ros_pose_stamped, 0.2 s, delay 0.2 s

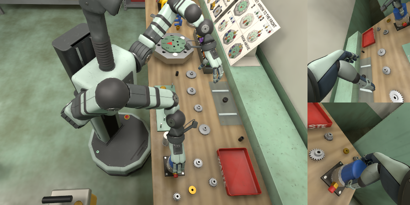R 490 -119 102, 0 0 -100, 65 -76 0, 65, tips 13 0 105, 17 77 105, 3 77 105, -10 77 102. L 421 254 244, 0 -2 -100, -94 34 -1, 81, tips 13 10 103, 18 -89 104, 3 -89 105, -11 -90 102. Base. Camera 504 -369 845, -28 49 -83, 84 54 4
right_pose: {position: {x: 0.4898, y: -0.1192, z: 0.1022}, orientation: {x: 0.939, y: 0.344, z: 0.000, w: 0.002}}
right_gripper: {position: 0.0646}
right_thumb: {thumb_x: 0.0127, thumb_y: 0.0002, thumb_z: 0.1046}
right_index: {index_x: 0.0174, index_y: 0.0774, index_z: 0.1054}
right_middle: {middle_x: 0.0034, middle_y: 0.0775, middle_z: 0.1052}
right_ring: {ring_x: -0.0102, ring_y: 0.0771, ring_z: 0.1019}
left_pose: {position: {x: 0.4211, y: 0.2541, z: 0.2435}, orientation: {x: 0.575, y: -0.818, z: 0.007, w: 0.003}}
left_gripper: {position: 0.0806}
left_thumb: {thumb_x: 0.0126, thumb_y: 0.0103, thumb_z: 0.1033}
left_index: {index_x: 0.0177, index_y: -0.0890, index_z: 0.1043}
left_middle: {middle_x: 0.0033, middle_y: -0.0895, middle_z: 0.1053}
left_ring: {ring_x: -0.0106, ring_y: -0.0901, ring_z: 0.1021}
base: {forward: 0.0000, left: 0.0000, turn_left: 0.000}

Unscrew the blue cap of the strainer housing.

right_pose: {position: {x: 0.4894, y: -0.1185, z: 0.1011}, orientation: {x: 0.967, y: 0.255, z: -0.001, w: 0.001}}
right_gripper: {position: 0.0475}
right_thumb: {thumb_x: 0.0133, thumb_y: 0.0163, thumb_z: 0.1036}
right_index: {index_x: 0.0174, index_y: 0.0665, index_z: 0.1049}
right_middle: {middle_x: 0.0034, middle_y: 0.0699, middle_z: 0.1047}
right_ring: {ring_x: -0.0102, ring_y: 0.0700, ring_z: 0.1019}
left_pose: {position: {x: 0.4211, y: 0.2530, z: 0.2439}, orientation: {x: 0.575, y: -0.818, z: 0.007, w: 0.003}}
base: {forward: 0.0001, left: 0.0001, turn_left: 0.000}
